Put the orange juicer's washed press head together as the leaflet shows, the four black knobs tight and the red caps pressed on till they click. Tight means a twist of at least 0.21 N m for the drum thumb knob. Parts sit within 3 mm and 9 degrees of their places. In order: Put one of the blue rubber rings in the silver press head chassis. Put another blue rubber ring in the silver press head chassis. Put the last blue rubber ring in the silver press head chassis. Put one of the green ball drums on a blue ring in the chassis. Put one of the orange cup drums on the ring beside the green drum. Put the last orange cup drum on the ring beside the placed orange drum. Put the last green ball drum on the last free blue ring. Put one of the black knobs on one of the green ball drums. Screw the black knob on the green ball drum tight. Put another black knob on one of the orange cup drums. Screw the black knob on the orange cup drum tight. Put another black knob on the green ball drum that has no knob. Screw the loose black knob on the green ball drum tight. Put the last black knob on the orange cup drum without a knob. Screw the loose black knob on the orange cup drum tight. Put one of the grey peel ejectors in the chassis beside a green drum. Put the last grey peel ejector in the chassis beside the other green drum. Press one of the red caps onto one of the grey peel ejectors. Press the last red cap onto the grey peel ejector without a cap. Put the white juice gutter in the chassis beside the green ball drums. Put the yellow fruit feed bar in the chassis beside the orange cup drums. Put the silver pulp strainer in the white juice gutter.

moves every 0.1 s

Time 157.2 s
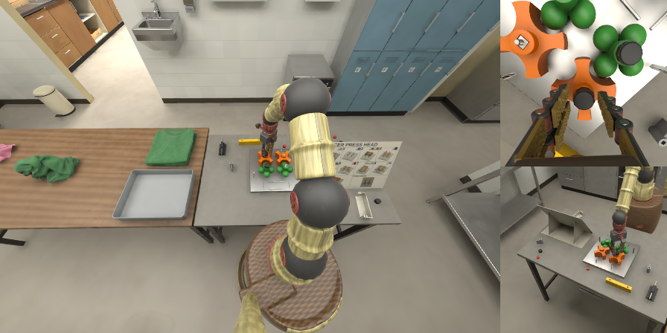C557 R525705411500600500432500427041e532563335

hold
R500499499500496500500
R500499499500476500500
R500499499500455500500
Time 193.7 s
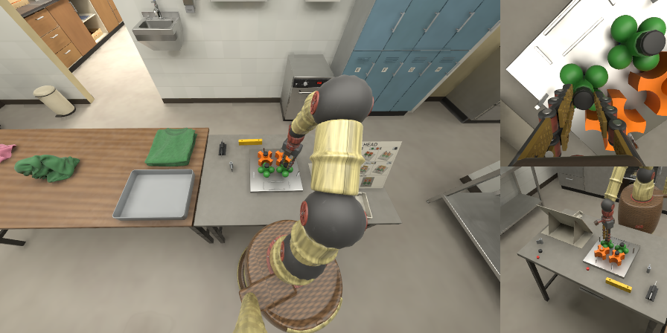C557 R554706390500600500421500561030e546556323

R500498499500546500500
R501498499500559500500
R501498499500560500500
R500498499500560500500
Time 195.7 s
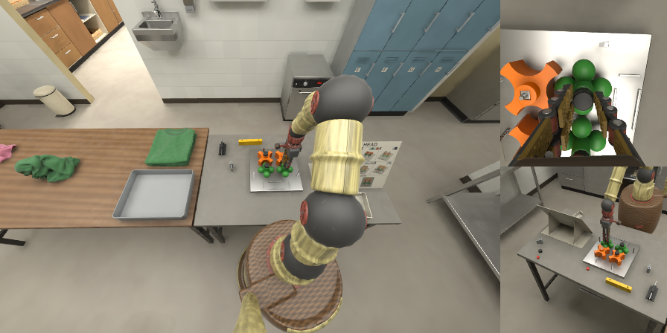C557 R554706390500600500500500400030e546556323

R500498500500561500500
R501498499500560499500
R502498498500557499500
R501498498500538500500
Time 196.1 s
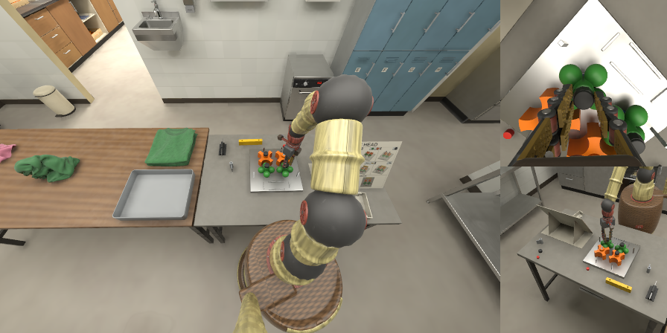C557 R554706390500600499427500432030e546556323

R500498500501516500500
hold
hold
R501498500500500500514
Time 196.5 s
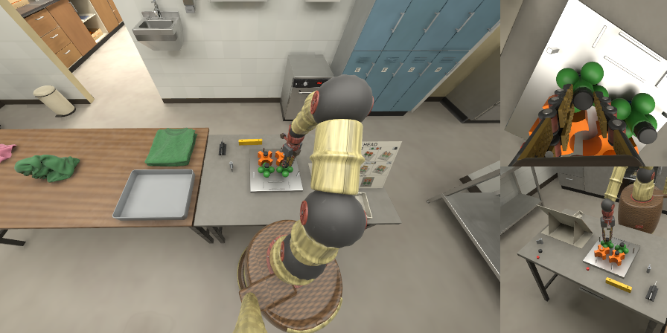C557 R554706390500600500418499443029e546556323

R501498500500500500512
hold
hold
hold
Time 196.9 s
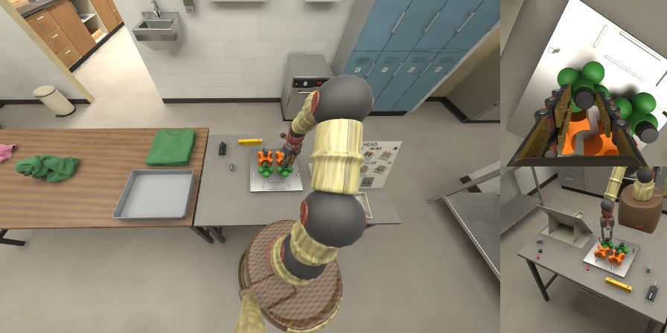C557 R554706390500600500418499443036e546556324

hold
hold
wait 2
R499499498
hold
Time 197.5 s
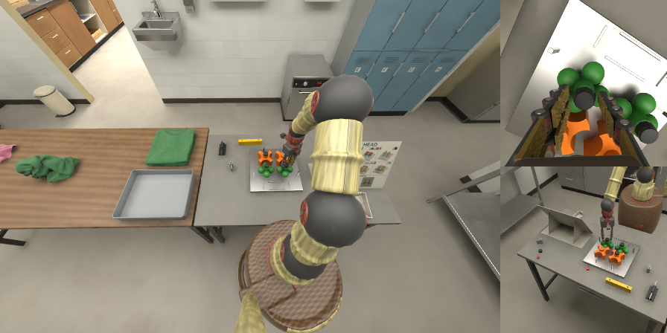C557 R554706390500600500418499443042e546556323

hold
R499498498
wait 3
R499491499
R500483500
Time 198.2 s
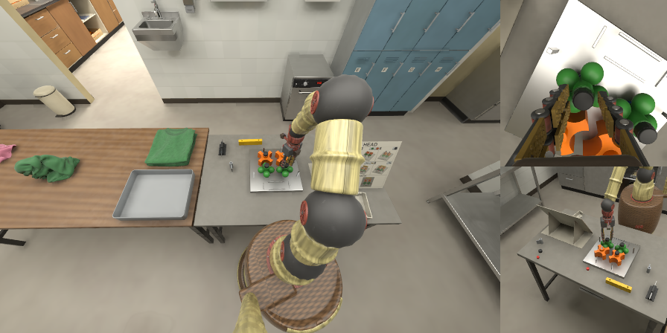C557 R554705390500600499418499443042e546555323

R502476504
R504474510
R510478524
R515484536
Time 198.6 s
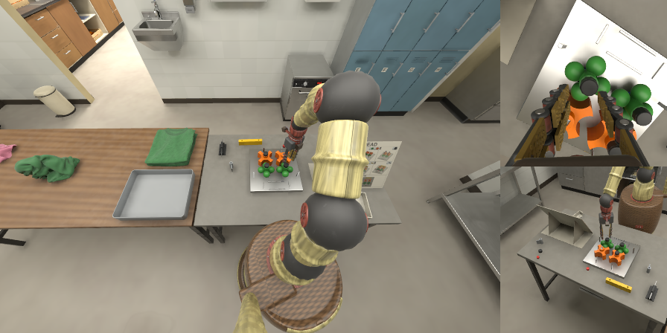C557 R556696395500600500418500443042e546553322

R520492545
R521496548
R521499548
R520501546
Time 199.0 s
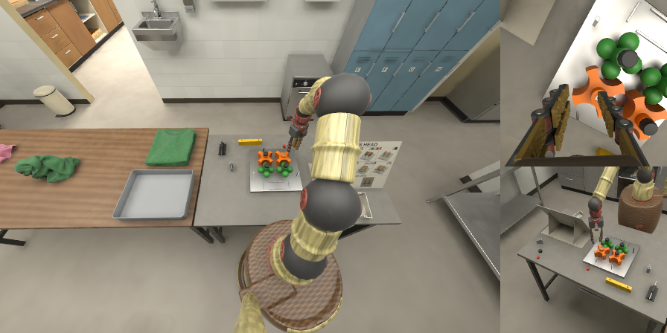C557 R564694414499600499418499443042e550560332

R517506540
R514511533
R509513521
R504512509
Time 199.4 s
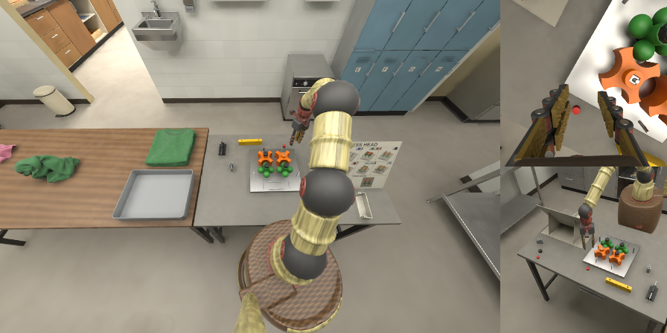C557 R570698427499600499418499443042e554570343

R500506501
hold
hold
hold
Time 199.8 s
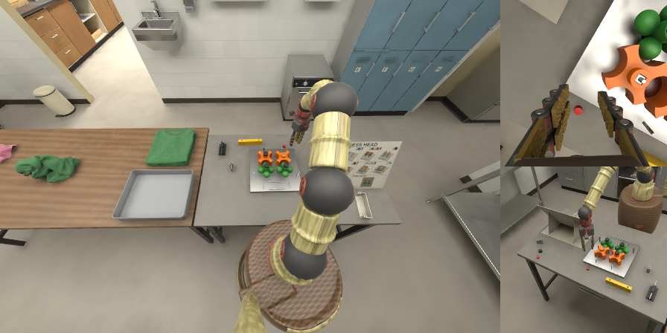C557 R571701428500600499418499443042e554571343

R500499499
hold
hold
B499497500
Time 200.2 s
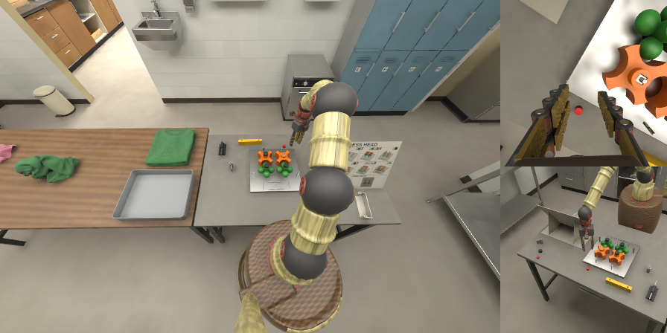C557 R571701428500600500418499443042e554571343

B497490500
B494482500
B492474500
B490467500
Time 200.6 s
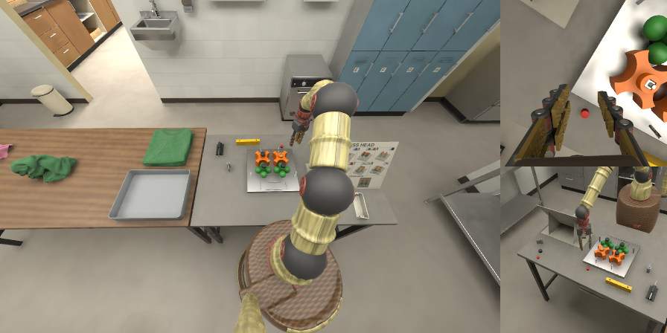C557 R572701428500600500418500443042e555571343

B488461501
B486456501
B484451500
B483447500
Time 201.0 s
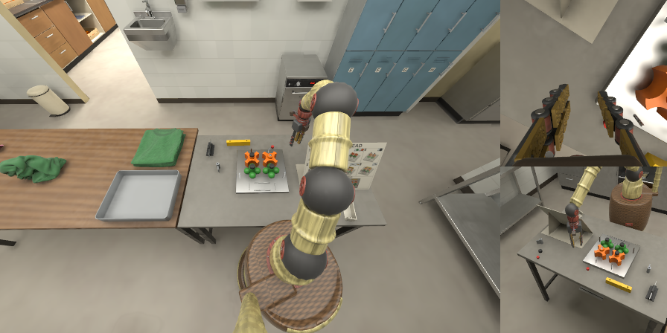C557 R571701428500600500418500443042e557571344

B482444500
B482443500
B482443500
B482444500
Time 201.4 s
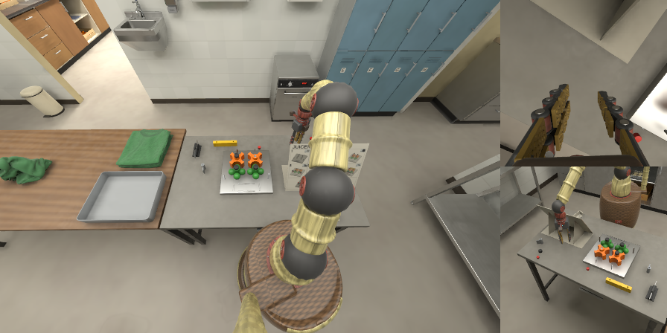C557 R571701428500600500418499443042e554571343

B482445501
B483448501
B485453500
B487458500
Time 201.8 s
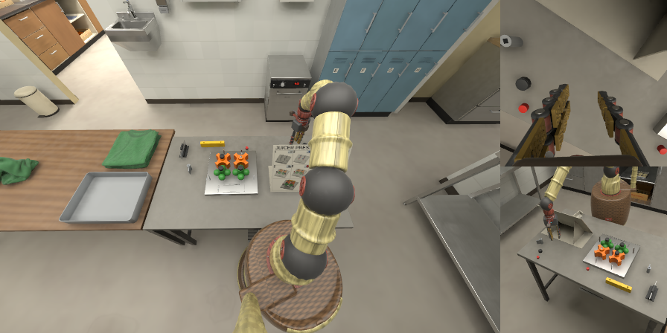C557 R570701428499600500418499443042e553571343

B489464500
B491470500
B493478500
B495485500
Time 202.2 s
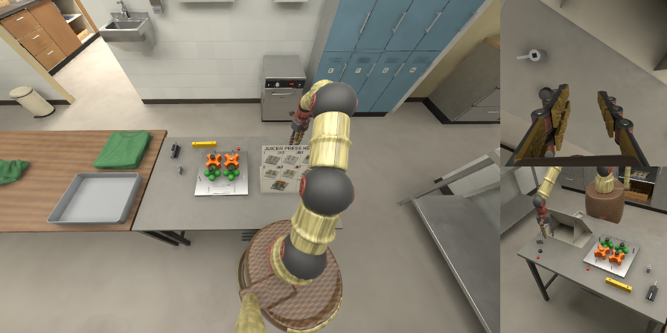C557 R570701428499600500418499443042e552571343

hold
hold
hold
hold
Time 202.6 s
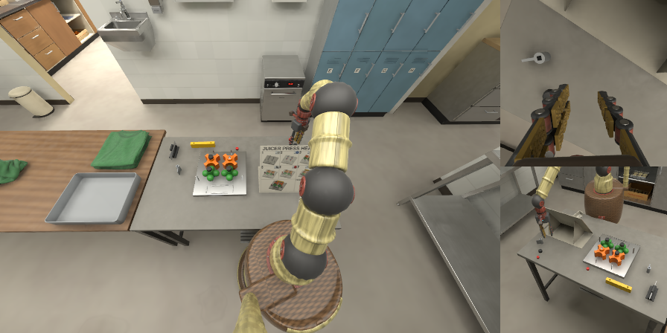C557 R570701428500600500418500443042e554571343

hold
R505501504500490500509
R508503511500479500500
R511505516500470500500
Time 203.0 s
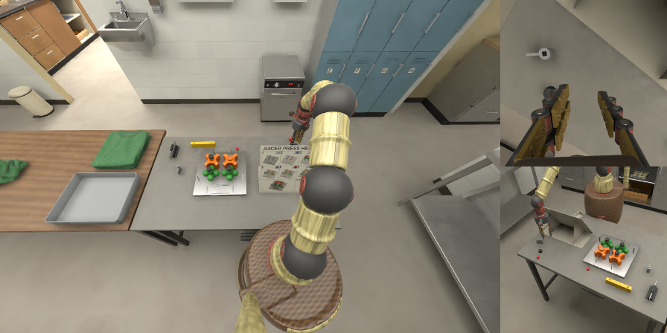C557 R572702431500600499426499433042e555573346

R513506519501466500500
R514507519501464500500
R514509518501463500500
R513510518501463500500
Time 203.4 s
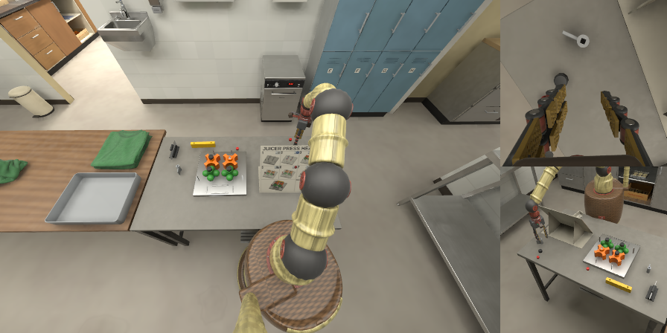C557 R578706438500600499467499406051e558581351

R512512517501463500500
R511515515501463500500
R510517514501463500500
R508520511501463500500
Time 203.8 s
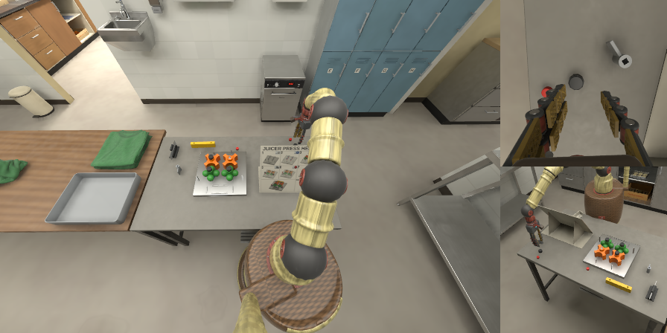C557 R583712445499600499519499402051e561590356

R506521508501464500500
R503519504501469500500
R501515501502476500500
R500508499502486499500
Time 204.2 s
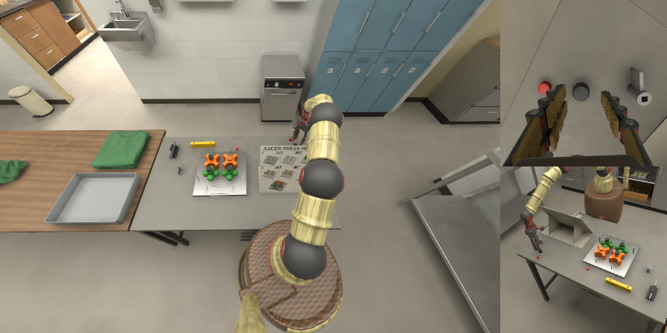C557 R584720448499600499556500417051e562598359

hold
R499497499500499500500
hold
hold
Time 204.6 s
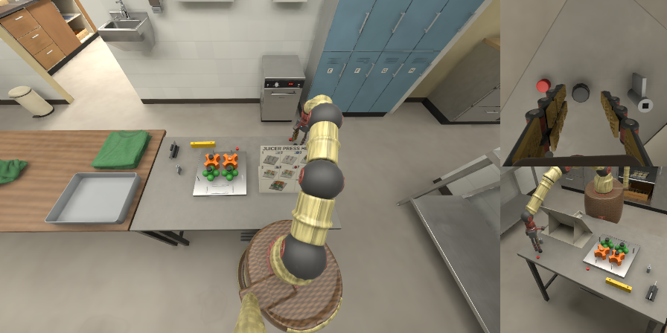C557 R584722448499600500563500422051e562598360

R500498499
hold
hold
R501497498
hold
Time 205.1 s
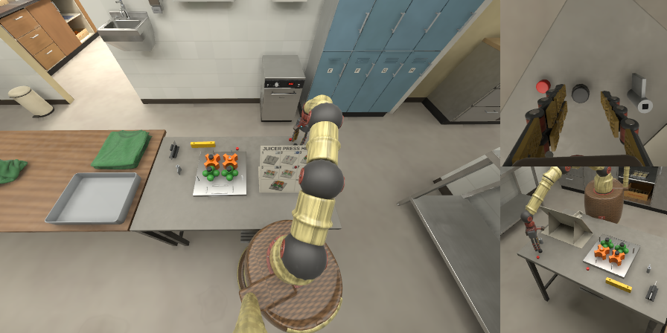C557 R585721448499600500563500422051e562598360

hold
hold
R496502499500485499500
R494507499501472499500
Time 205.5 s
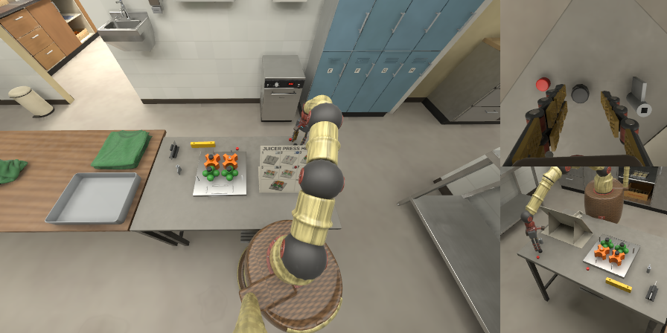C557 R585722448500600500568500426051e562598360

R493512499501470500500
R495513499500478500470
R497515498500487500500
R499514498
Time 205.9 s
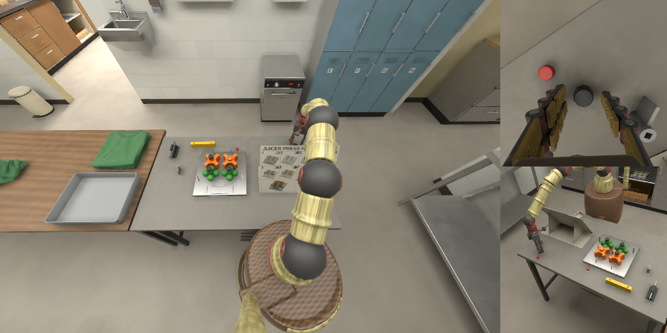C557 R583728448500600500588500452051e561602361

R500509498
hold
hold
hold
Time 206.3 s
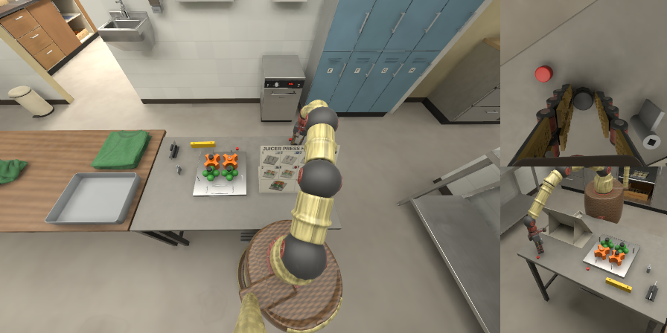C557 R583731448500600500588500453030e562603362

hold
hold
hold
R499490499500499500500
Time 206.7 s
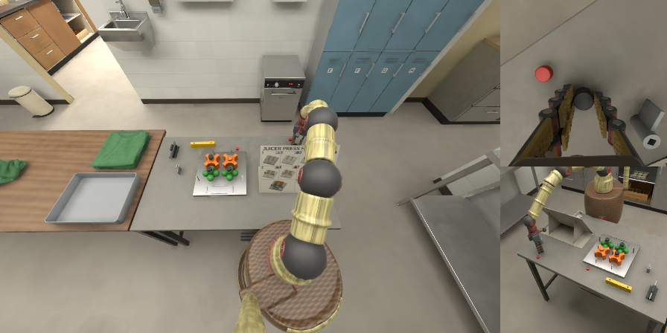C557 R583730448500600500588500453029e562603362

R499480498500495500500
R499465499500484500500
R499455498500473500500
R497446498500466500500
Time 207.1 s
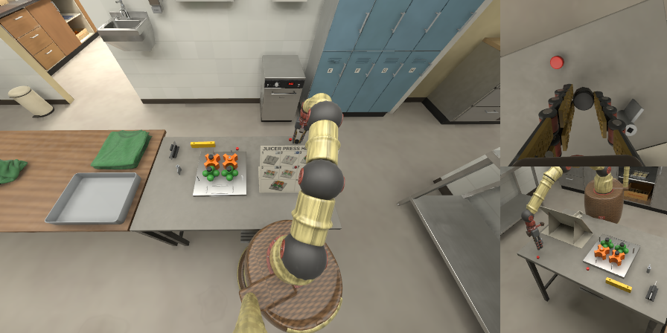C557 R582717448500600500597500477029e561596359

R493445496500463500500
R481450492500461500500
R469459487500461500500
R458473483499462499500
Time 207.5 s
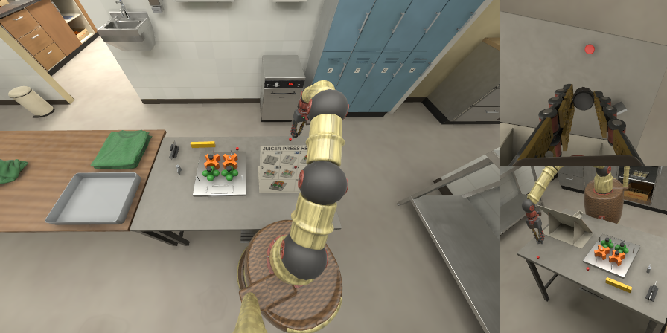C557 R574699445500600501595500531029e556582353

R452485481499462500500
R448494479499462500500
R448497479500462501500
R449498479500462500500
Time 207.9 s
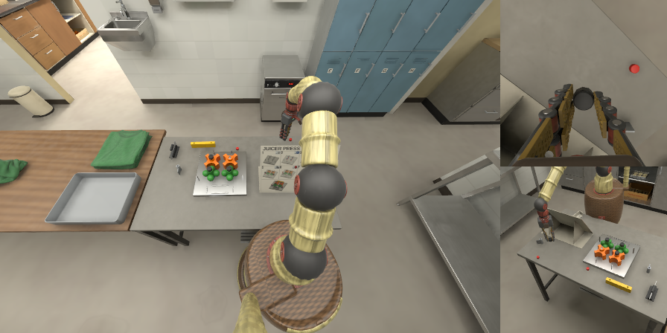C557 R554697437500600500566500575029e547573347

R449498478500462500500
R449497479500462500500
R448498479500462501500
R449498479499462501500
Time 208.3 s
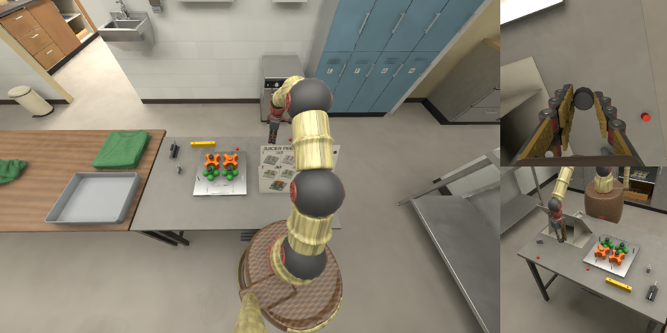C557 R533697429500600501518499598029e537568342

R449499479499462501500
R449498479500462500500
R449498479500462500500
R449498478500461501500
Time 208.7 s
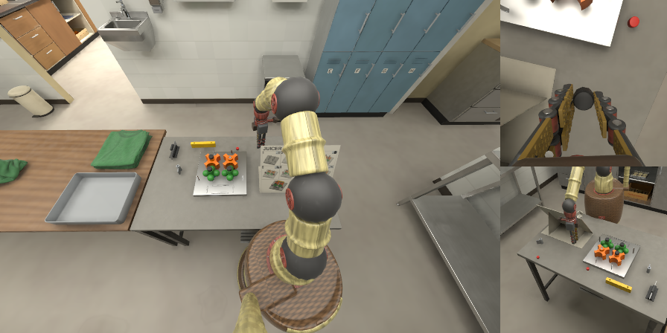C557 R513697422501600500465500594029e527565338

R449498479499461501500
R449498479500462501500
R449498480500462501500
R450499479500462501500
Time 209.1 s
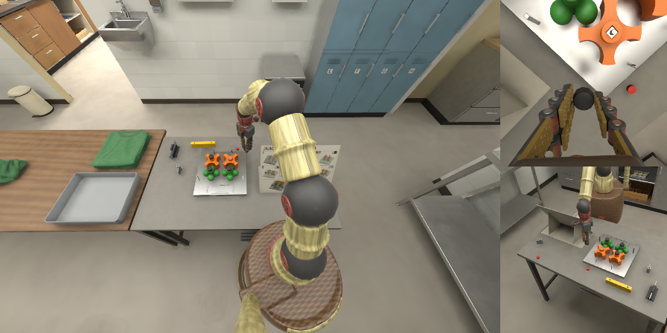C557 R492697414500600500421500562029e518563334

R450499479500462500500
R453501481500464500500
R458503483500468501500
R471507488499476501500
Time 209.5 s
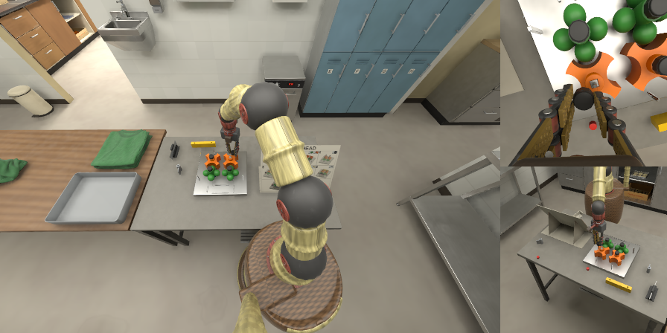C557 R473698407501600501402501518029e509563331

R484508492499484501500
R495506497500492501500
hold
hold
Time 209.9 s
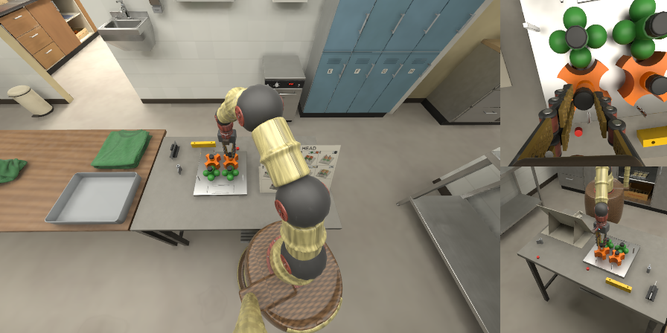C557 R471700406500600500400500508029e506565331

hold
hold
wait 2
R502499500
hold
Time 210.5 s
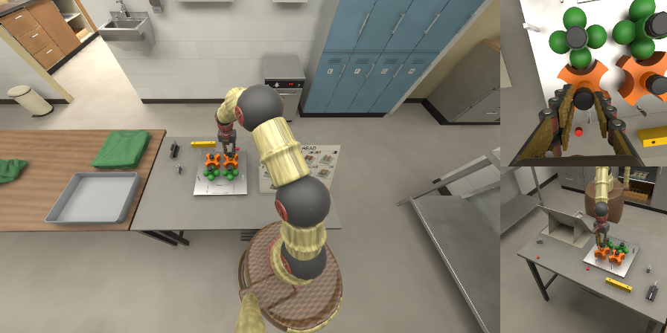C557 R471700406500600500400500508029e506565331

R502499500
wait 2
R500500500
R499501500
R499503500
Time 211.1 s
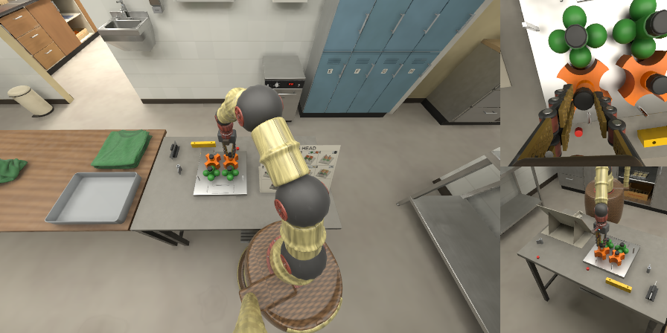C557 R470701406500600500400500508029e506566332

R500504500
R501505499
R501505499
R501504499
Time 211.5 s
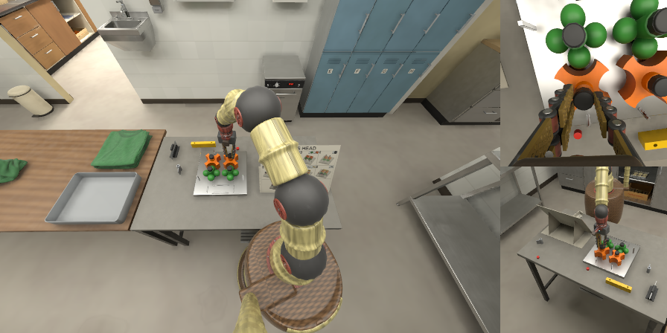C557 R470704406500600500400500508029e505567332

R501504499
hold
hold
R502500500500507500500
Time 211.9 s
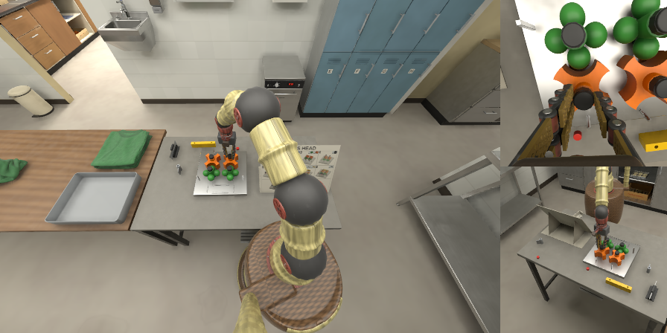C557 R470705406500600500400500508029e505568333

R502500500500518500500
R502500500500535500500
R502500500500549500500
R502500500500557500500
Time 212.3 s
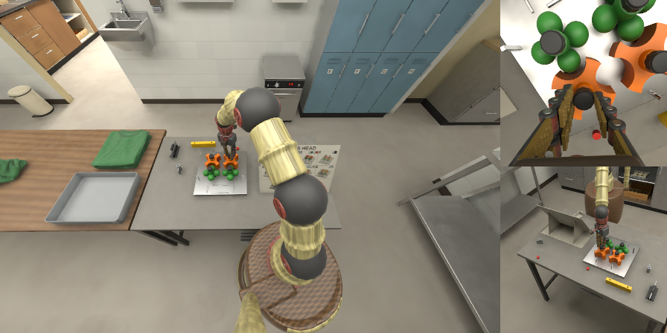C557 R470705406500600500413500549029e505568333

R502500500500558500500
R502500500500559500500
R502500500500559500500
R502500499500559500500
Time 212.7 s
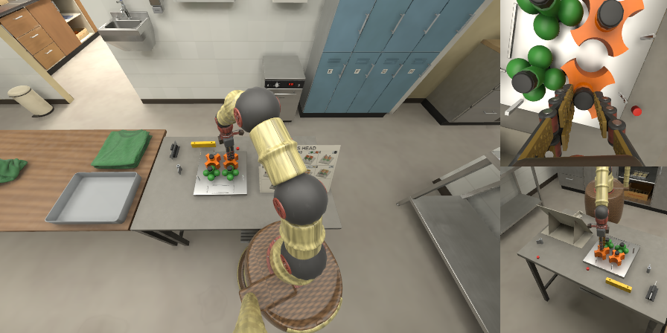C557 R470705407500600500466500594029e505568333

R502500499500559500500
R502500499500559500500
R502500499500559500500
R502500499500559500500
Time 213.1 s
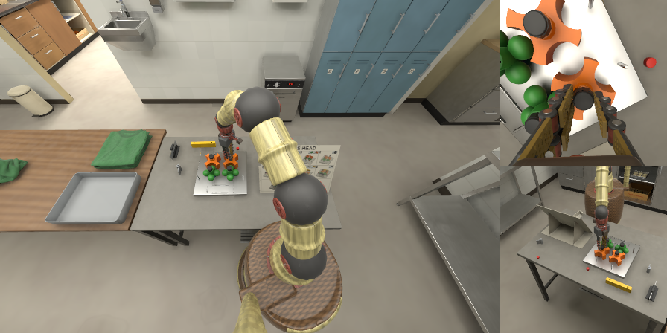C557 R470705406500600500554500584029e505568333

R502500499500559500500
R502500499500559500500
R502500499500559500500
R502500499500559500500
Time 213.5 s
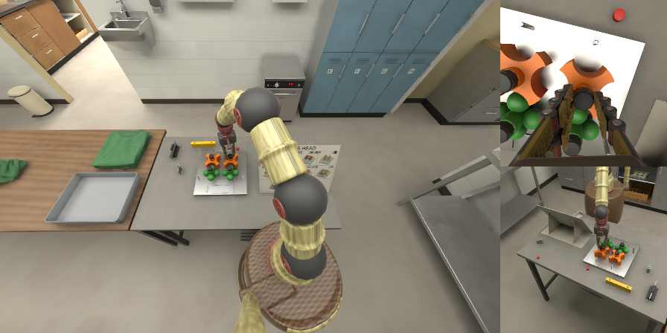C557 R470705406500600500598500519029e505568333

R502500499500559500500
R502500499500559500500
R502500499500559500500
R502500499500559500500
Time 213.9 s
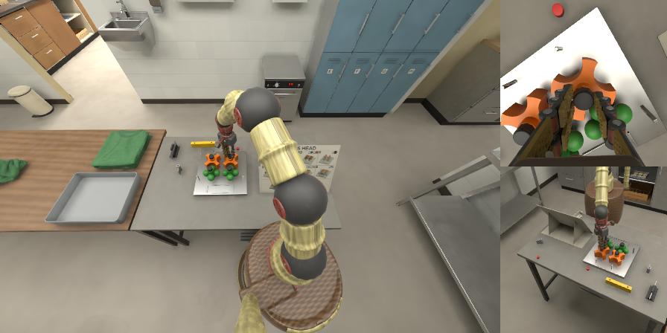C557 R470705406500600500581500441029e505568333

R502500499500558500500
R501500499500558500500
R501500499500559500500
R501500499500559500500
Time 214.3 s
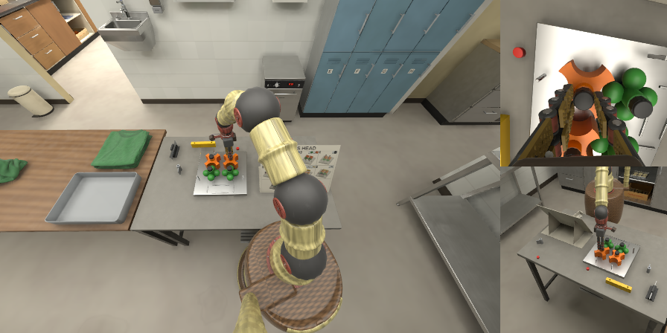C557 R470705406500600500524500403029e505568333

R501500499500555500515
R501500499500536500512
R501500499500516500500
hold
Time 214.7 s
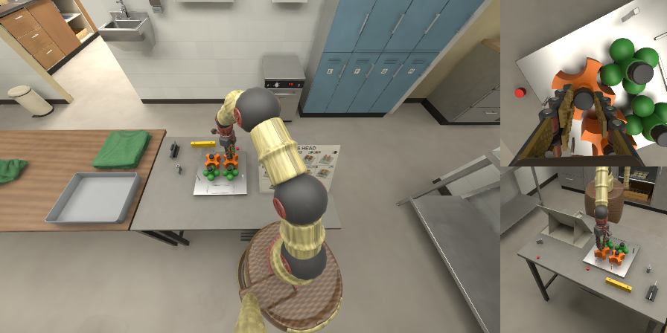C557 R470705406500600500462500407029e505568333

hold
hold
R502497499
hold
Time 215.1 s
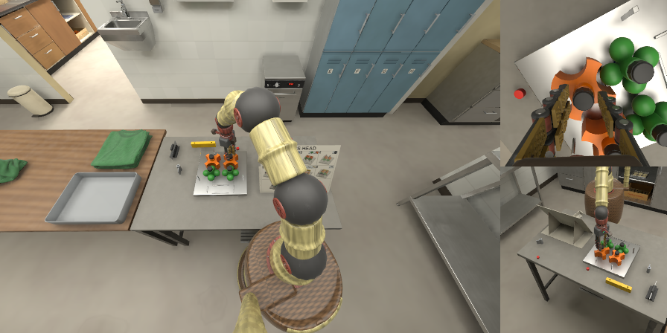C557 R470705406500600500462500408041e505568333

R502498500500496500500
R501498500500477500500
R501498500500455500500
R501498499500443501500
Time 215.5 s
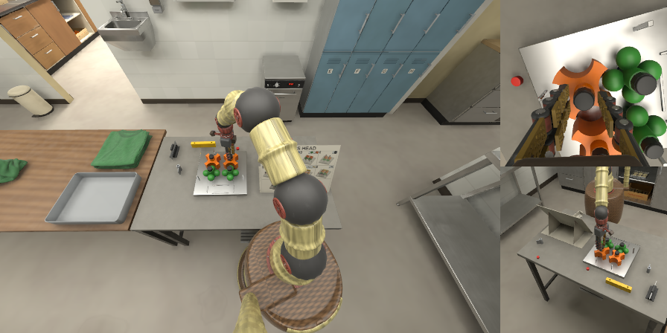C557 R470705406500600500481500402041e505568333

R501498499500441501500
R502498499500440500500
R502498499501440500500
R501499499500440500500
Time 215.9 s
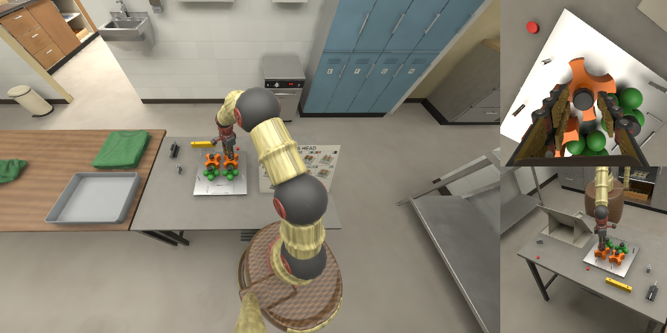C557 R470705406500600500568500427041e505568333

R501499499500440500500
R501499500500440500500
R501498500500441500500
R502498500500441500500
